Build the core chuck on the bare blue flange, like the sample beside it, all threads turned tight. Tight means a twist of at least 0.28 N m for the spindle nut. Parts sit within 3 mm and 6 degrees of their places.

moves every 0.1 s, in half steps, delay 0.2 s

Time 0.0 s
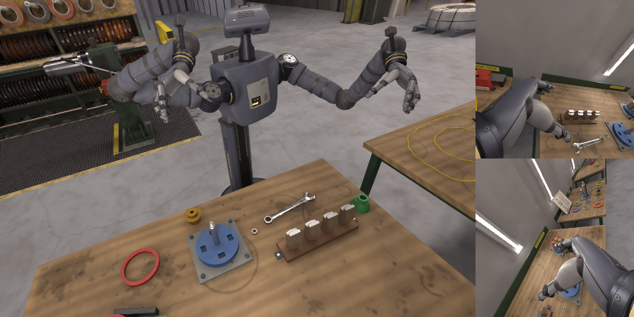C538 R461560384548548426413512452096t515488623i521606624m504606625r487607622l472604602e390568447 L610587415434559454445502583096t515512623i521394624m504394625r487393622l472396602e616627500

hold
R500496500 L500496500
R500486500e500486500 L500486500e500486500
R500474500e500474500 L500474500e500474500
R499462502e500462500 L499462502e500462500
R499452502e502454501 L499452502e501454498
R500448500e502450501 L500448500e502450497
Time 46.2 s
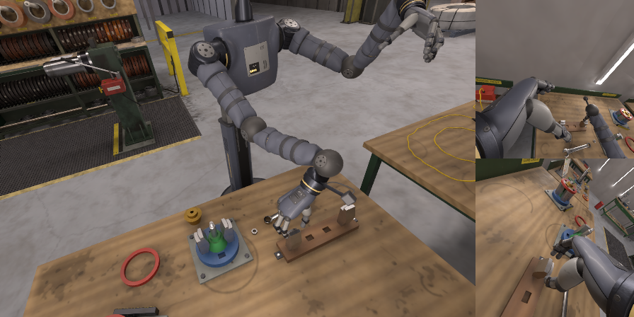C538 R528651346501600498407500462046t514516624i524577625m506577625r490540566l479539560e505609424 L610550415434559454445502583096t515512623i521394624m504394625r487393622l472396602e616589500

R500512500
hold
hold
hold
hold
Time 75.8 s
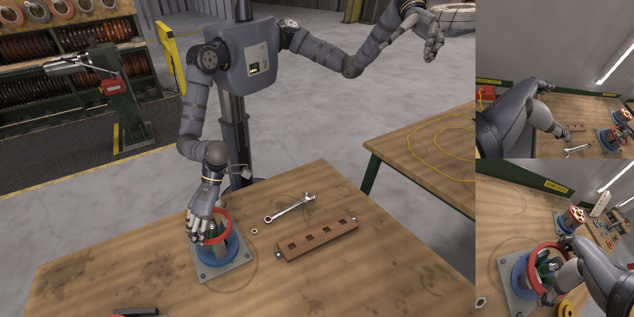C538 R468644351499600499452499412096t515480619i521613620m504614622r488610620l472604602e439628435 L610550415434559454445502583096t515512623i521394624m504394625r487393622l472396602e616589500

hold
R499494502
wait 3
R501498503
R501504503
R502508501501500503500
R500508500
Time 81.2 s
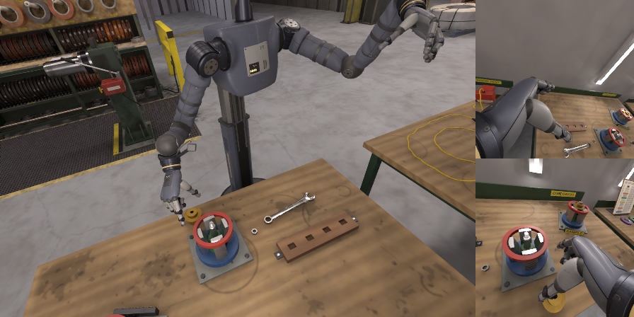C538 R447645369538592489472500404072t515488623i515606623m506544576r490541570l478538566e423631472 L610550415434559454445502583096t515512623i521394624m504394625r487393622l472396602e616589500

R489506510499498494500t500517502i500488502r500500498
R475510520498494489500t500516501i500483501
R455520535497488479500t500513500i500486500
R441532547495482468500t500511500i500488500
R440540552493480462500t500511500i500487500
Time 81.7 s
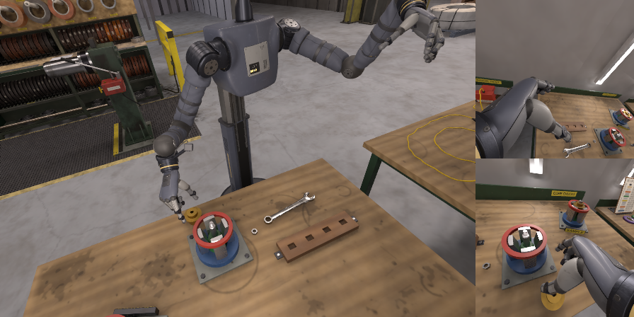C538 R444647372543589489475500403047t515505625i515590625m506544574r490540566l479539560e421630479 L610550415434559454445502583096t515512623i521394624m504394625r487393622l472396602e616589500

R450542544496482466500t500505500i500495500m500500499
R479538525497490479500t500501500i500498500m500500499
R506528506498496492500t500502500i500497500m500499500
R513516499t500503500m500500501
Rt500504500i500495500m501500500
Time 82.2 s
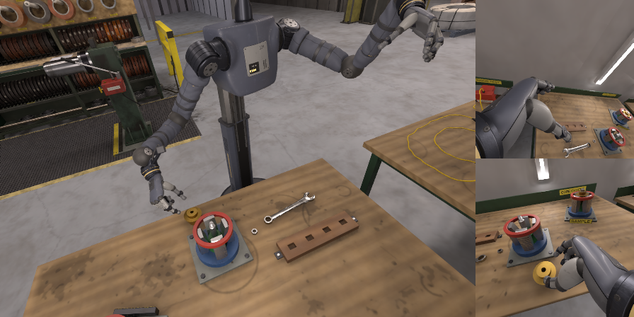C538 R434657383566575492488500401031t515515625i515579625m506544574r490540566l479539559e419628489 L610549415434559454445502583096t515512623i521394624m504394625r487393622l472396602e616589500

Rt500501500i500499500m500501500
hold
hold
hold
Rm500499500
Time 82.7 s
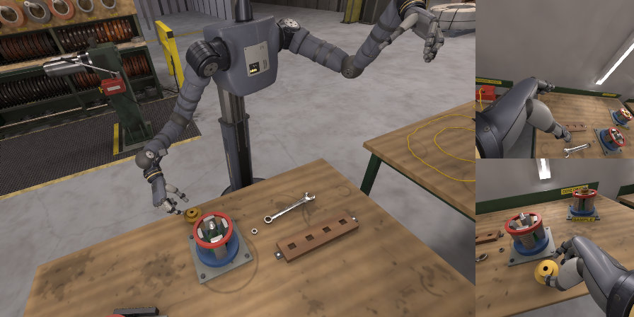C538 R435658383566574493489500401026t515518625i515575625m506544574r490540566l479539559e420628488 L610550415434559454445502583096t515512623i521394624m504394625r487393622l472396602e616589500

R500502500
hold
R500500500
hold
hold
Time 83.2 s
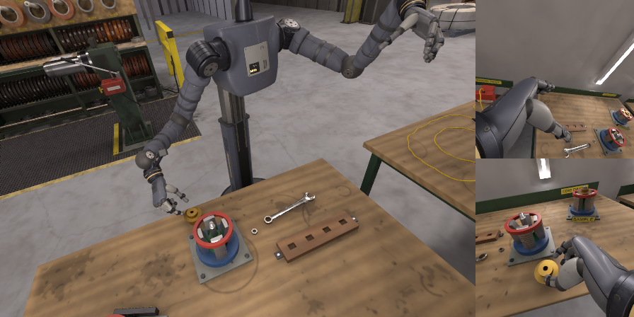C538 R435658383566575493489500401026t515518625i515575625m506543574r490540566l479539559e420628488 L610550415434559454445502583096t515512623i521394624m504394625r487393622l472396602e616589500

R507510500
R516522498
R520532499
R521534497498500499500
R520528499
R512518500
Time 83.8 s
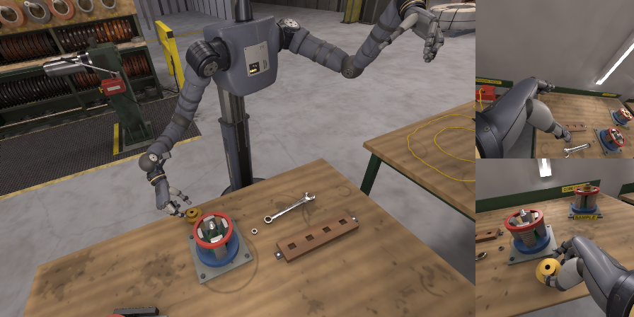C538 R438662382566575493489500401026t515518625i515575625m506543574r490540566l479539559e422629488 L610550415434559454445502583096t515512623i521394624m504394625r487393622l472396602e616589500

R504508501
hold
hold
Rt498500500
Rt498504500i500496500
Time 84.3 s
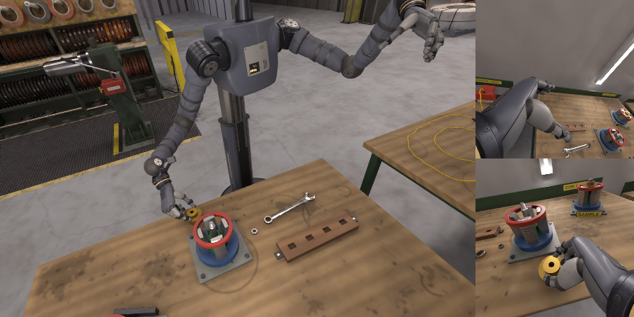C538 R441666382567574492489500401026t516518624i515575625m506543574r490540566l479539559e424631488 L610550415434559454445502583096t515512623i521394624m504394625r487393622l472396602e616589500

Rt499512500i500489500
Rt499512498i501489498m500500499r500500499l500500499
Rt501523493i503478493m500500497r500500497l500500497
Rt502533488i505468488m500500497
Ri504469489m500500497r500500497l501500497
Rt500532489i500468488m500500497r500500497
Rt501532489i498467487m500500497l501501498
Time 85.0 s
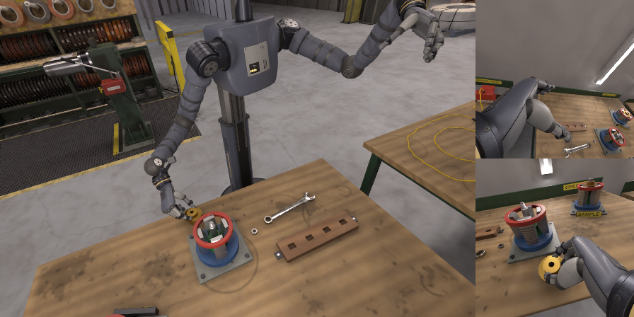C538 R441666382567574492489500401019t518523624i520571625m506543572r490540563l479540557e424631488 L610550415434559454445502583096t515512623i521394624m504394625r487393622l472396602e616589500

Ri504468488m500500497r500500497l500501498
hold
R494498501i505467488m500500497r500501497l500500498
R496488502500502500500
R496478502t503531489m500500497r500501498l500501498
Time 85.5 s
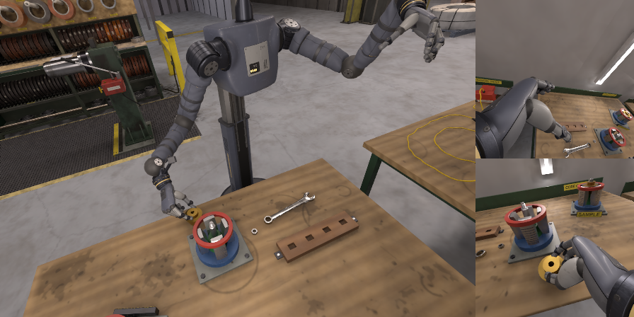C538 R441666382567574493489500401018t517524624i523571626m506543567r490540559l479541554e424631488 L610550415434559454445502583096t515512623i521394624m504394625r487393622l472396602e616589500

R499468502
R501452498t507532489m500501499r500501499
R502436497
R509422487
R520416477m500501499r500502499
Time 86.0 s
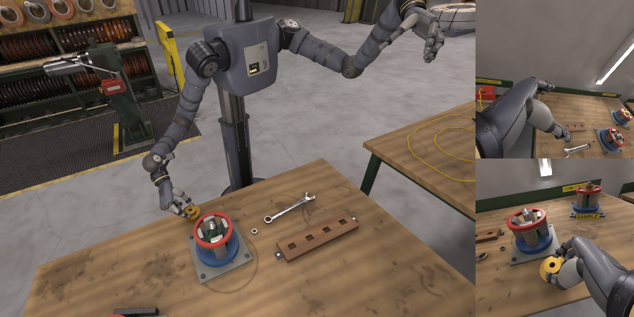C538 R440659382566574492488500401019t515524624i514571625m506544563r490541557l478541551e421629489 L610550415434560454445502583096t515512623i521394624m504394625r487393622l472396602e616589500

R529416466
R535418461
R538422456
R542424453500500500500
R543424452
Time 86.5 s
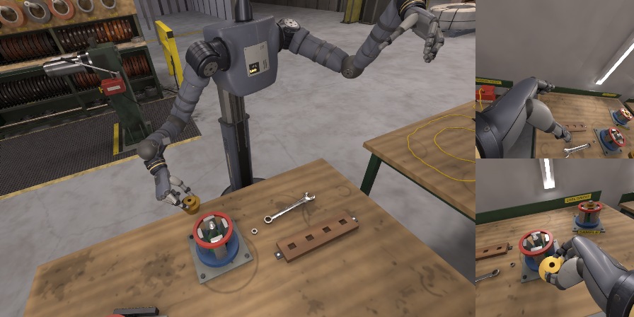C538 R447638373566574492488500401019t516523624i514571625m506545563r490543556l478541551e416627476 L610550415434559454445502583096t515512623i521394624m504394625r487393622l472396602e616589500

R543424452e498486418
R542426451
R542434451
R542466453
R538504460500500500500
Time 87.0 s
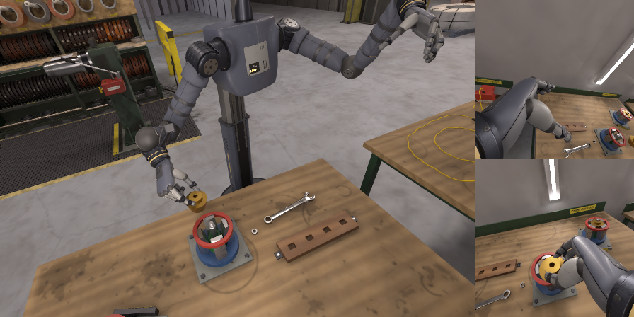C538 R459619359566574492488500401019t516524624i514571625m506545563r490543556l478541551e414622454 L610550415434560454445502583096t515512623i521394624m504394625r487393622l472396602e616589500

R524530475t503532489
R508538491
R500536500
R498526503
R499518504
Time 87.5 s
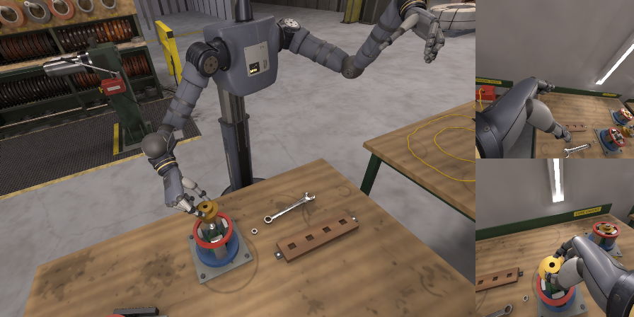C538 R465624351566575493488501401019t515523624i514571625m506545563r490543556l478541551e417623450 L610550415434560454445502583096t515512623i521394624m504394625r487393622l472396602e616589500

R499512504
R499504502
hold
hold
hold
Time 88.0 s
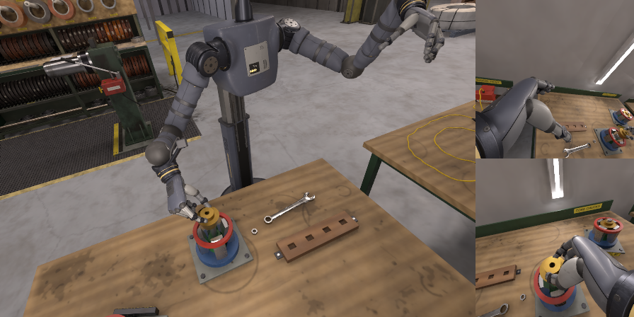C538 R465629351566574492488500401019t515523624i514571625m506545563r490543556l478541551e418625452 L610550415434559454445502583096t515512623i521394624m504394625r487393622l472396602e616589500

hold
hold
R499492504
Rt506532488
hold
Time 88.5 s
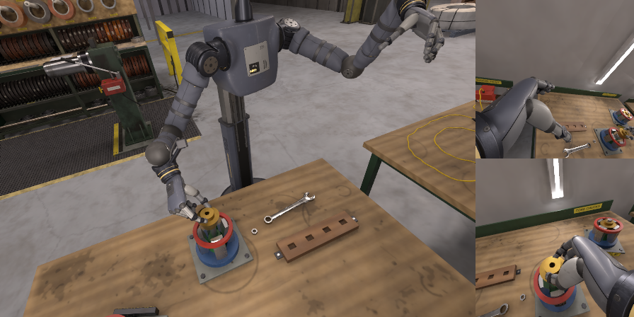C538 R465629351566574492488500401019t514523624i514571625m506545563r490543556l478541551e418625452 L610550415434559454445502583096t515512623i521394624m504394625r487393622l472396602e616589500

hold
R502498504
R507504504497500501500
R505514503
R502522504
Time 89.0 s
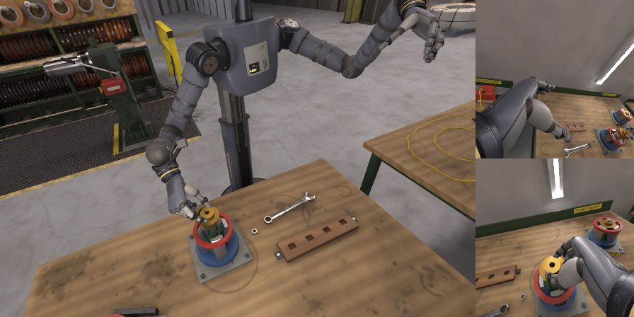C538 R466630352566574492488500401019t516524624i514571625m506545563r490543556l478541551e419625452 L610550415434560454445502583096t515512623i521394624m504394625r487393622l472396602e616589500

R499524502
R499528502
R498538503
R498542503
R501534503
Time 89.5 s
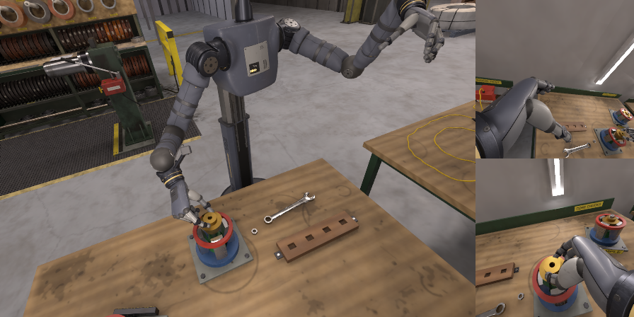C538 R466638351566575492488499401019t516524624i514571625m506545563r490543556l478541551e421627455 L610550415434560454445502583096t515512623i521394624m504394625r487393622l472396602e616589500

R501522503
hold
R498498503
hold
hold
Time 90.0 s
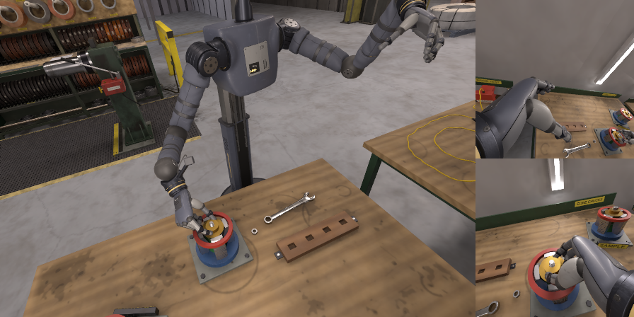C538 R466645352566574491488499401019t516524624i514571625m506545563r490543556l478541551e422628457 L610550415434559454445502583096t515512623i521394624m504394625r487393622l472396602e616589500

R501500503t502517496i502483496
R499500502t499500500i500500501
R499498502t500499500i500501500
R499498502t500498500i500502500
R497498501t500497499i500503499
R497498501t500491500i500507500m500499503r500499502l500499501
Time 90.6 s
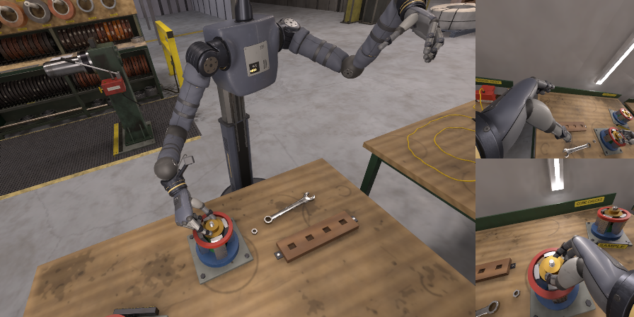C538 R466645352566574491488499401023t515522624i514575626m506545563r490543556l478541551e422628457 L610550415434559454445502583096t515512623i521394624m504394625r487393622l472396602e616589500

R499498502t500493500i501506500m500499507r500496504l500499504
R499496502i501502500m500498507r500499505l500499503
R494488501m500500506r500499503l501499505
R490482501m500500505r499501504l501499504
R484474502l501499504
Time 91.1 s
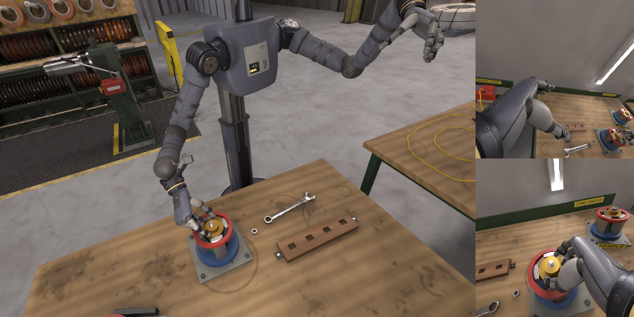C538 R465643352566575491488499401032t515514624i515580625m506543570r490541561l478540555e421628457 L610550415434559454445502583096t515512623i521394624m504394625r487393622l472396602e616589500

R482466502m500500502r500500503l500500502
R490458508501500503500l500500501
R504454512499500504500r500500502
R517466514500500507500r500500501
R526484512500500507500r500499501
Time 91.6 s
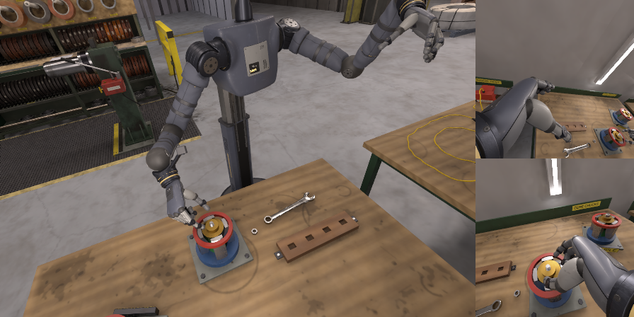C538 R462635353565576491488499401032t515514624i515580625m506543574r490541565l478539559e418626456 L610550415434559454445502583096t515512623i521394624m504394625r487393622l472396602e616589500

R520494506
R506498502
hold
hold
hold
